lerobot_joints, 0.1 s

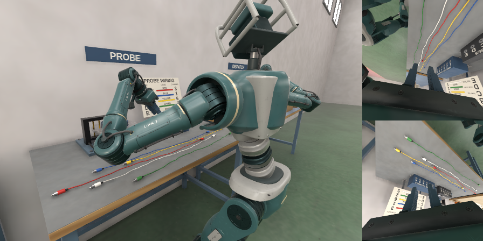R joints 116 120 -79 127 -67 88 -38, 280 -424 311, 55 30 -78, -70 68 -23, 26. L joints 43 53 -15 120 -74 99 -28, 375 193 267, 3 -64 -77, 100 8 -3, 26. Torso joints 433. Base. Camera -268 647 436, 70 -67 -26, -69 -73 1
{"right_j1.pos": 116.4, "right_j2.pos": 120.3, "right_j3.pos": -78.8, "right_j4.pos": 127.5, "right_j5.pos": -66.9, "right_j6.pos": 88.2, "right_j7.pos": -37.5, "right_grip.pos": 24, "left_j1.pos": 43.3, "left_j2.pos": 53.1, "left_j3.pos": -15.2, "left_j4.pos": 119.9, "left_j5.pos": -74.0, "left_j6.pos": 98.8, "left_j7.pos": -28.0, "left_grip.pos": 24, "t1.pos": 432.6, "forward.pos": 0.0, "left.pos": 0.0, "turn_left.pos": 0.0}

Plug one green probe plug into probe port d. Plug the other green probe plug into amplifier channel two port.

{"right_j1.pos": 113.6, "right_j2.pos": 117.4, "right_j3.pos": -82.4, "right_j4.pos": 127.0, "right_j5.pos": -72.6, "right_j6.pos": 88.2, "right_j7.pos": -43.1, "right_grip.pos": 24, "left_j1.pos": 45.1, "left_j2.pos": 58.5, "left_j3.pos": -21.0, "left_j4.pos": 122.1, "left_j5.pos": -76.1, "left_j6.pos": 98.9, "left_j7.pos": -29.1, "left_grip.pos": 24, "t1.pos": 432.7, "forward.pos": -0.1, "left.pos": 0.3, "turn_left.pos": 0.0}
